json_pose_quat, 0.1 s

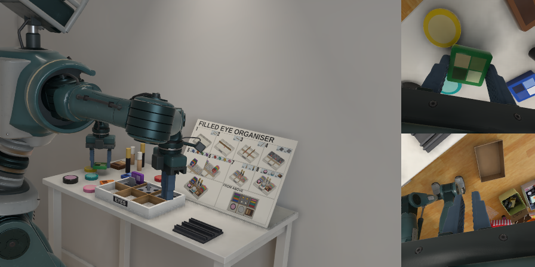R 298 -302 160, 0 0 -100, -5 -100 0, 13. L 373 357 41, 1 0 -100, 86 -51 1, 53. Base. Camera -296 -1292 604, 56 80 -23, 83 -56 7
{"right": {"position": [0.298, -0.302, 0.160], "rotation": [0.002, -1.000, 0.025, 0.001], "gripper": 0.013}, "left": {"position": [0.373, 0.357, 0.041], "rotation": [0.002, 0.869, 0.494, 0.002], "gripper": 0.053}, "base": [0.000, 0.000, 0.000]}

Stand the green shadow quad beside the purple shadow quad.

{"left": {"position": [0.346, 0.365, 0.042], "rotation": [0.002, 0.797, 0.604, -0.002], "gripper": 0.048}}
